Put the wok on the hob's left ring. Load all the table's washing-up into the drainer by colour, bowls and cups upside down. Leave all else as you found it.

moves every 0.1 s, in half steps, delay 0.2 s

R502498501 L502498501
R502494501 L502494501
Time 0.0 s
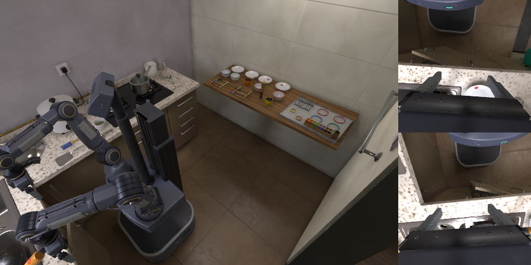C546 R306718372500600500572500430110e334660445 L365727313500600500572500430110e437660341

R502486501e500486500 L502486501e500486500
R501472503e500470500 L501472503e500470500
R501458503e500460500 L501458503e498460499
R502448501e500458500 L502448501e500458500
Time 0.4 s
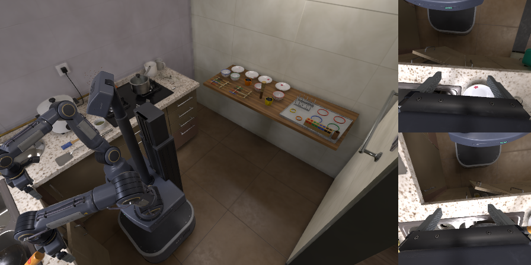C546 R306716372500600500572500430110e334660445 L365724313500600500572500430110e437660341

R502448501e499458497 L500448500e500458500
R502454501e500458500 L500452500e498458499
R500458500e500460500 L501460503e498460499
R501460503e500460500 L502460501e500460500
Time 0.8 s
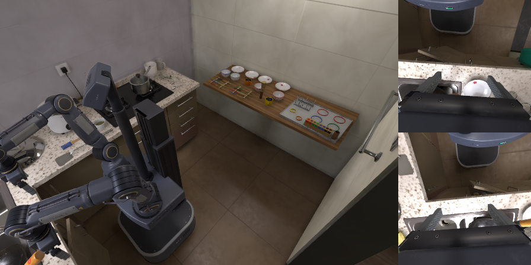C546 R306705372500600500572500430110e334651445 L364714313500600500572500430110e437651341

R501460503e500460500 L502460501e500460500
R502460501e500460500 L502460501e500460500
R502460501e498460499 L501460503e500460500
R502460501e500460500 L501460503e500460500
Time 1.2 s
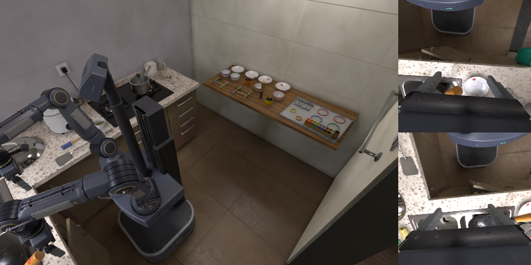C546 R306697372500600500572500430110e334642445 L364706313500600500572500430110e437642341

R501458503e501458498 L502460501e500460500
R502458501e500460500 L502458501e500460500
R502462501e498460499 L502462501e500460500
R502474501e498462499 L502474501e498462499
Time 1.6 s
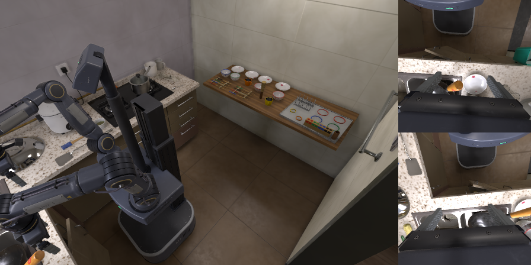C546 R306687372500600500572500430110e334633445 L365696313500600500572500430110e437633341

hold
R501498503
hold
L501496503
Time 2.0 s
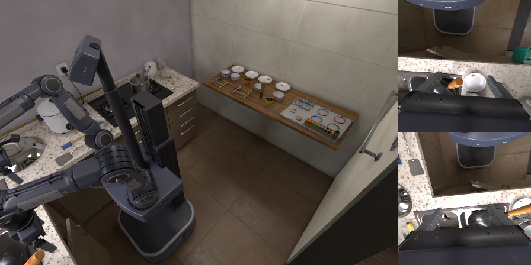C546 R306683372500600500572500430110e334625445 L365692313500600500572500430110e437625341

hold
R501498498500500500460 L504496502
R502508479497492501460 L524490505497500503500
R504520454496482505460 L552480511492500508500
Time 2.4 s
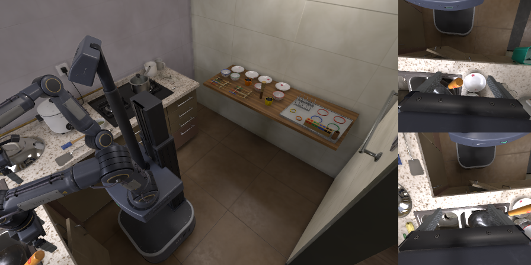C546 R306683372500600500572500430110e334626445 L365692313500600500572500430110e437626341

R509530432493476506500 L576474516489500511500
R508538417492470508460 L589474520488500512500
R507544410492468510465 L599476522486500512500
R507544405490466509500 L604480521486500512500
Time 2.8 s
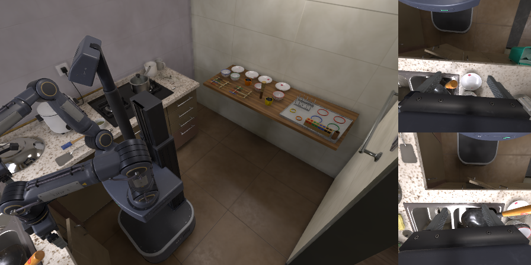C546 R306688361498600497581500441074e332626439 L376688315494600494572500430110e449625347

R509542406490466509500 L604484521486500512500
R507544405490466509500 L604486521486500512500
R506548407490466509500 L597488521489500511500
R506552412490466509500 L587492521489500511500
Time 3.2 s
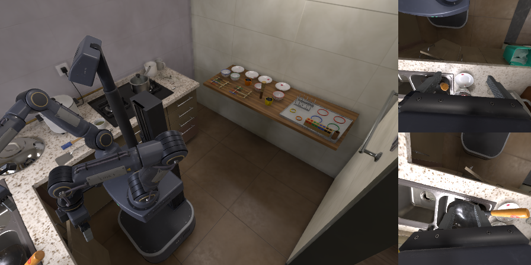C546 R308698340493599490593503463046e327630425 L399684320484597484572500430110e475632361

R505556424490466509500 L573494517490500509500
R504558437490466509500 L557494515493500506500
R501550455491466507500 L531494509
R501544470491466507500
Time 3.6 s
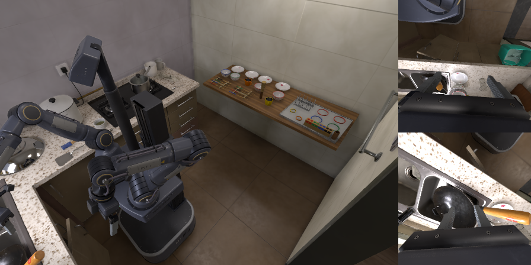C546 R309710322490598481599507488046e324636410 L417683323476594476572500430110e494646376

R499540480490466509500
R500540485490466509500
R502540486491466507500
R500540489491468507500
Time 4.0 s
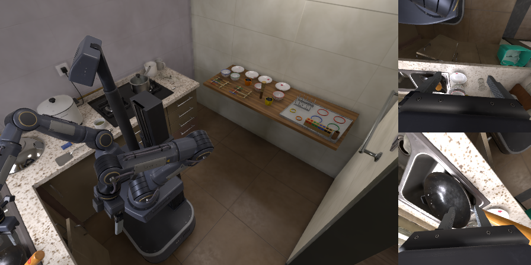C546 R309721315491596472598513513046e321640406 L419682324476594476572500430110e497649378

R501540492491468507500
R500536494492472508500
R500536496496482505500
R501536498497490503500
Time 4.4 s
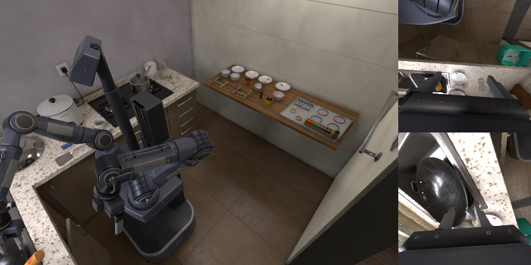C546 R309730313493593464591520535046e316643405 L419682324476594476572500430110e496649378

R500522500
R499506502
hold
hold
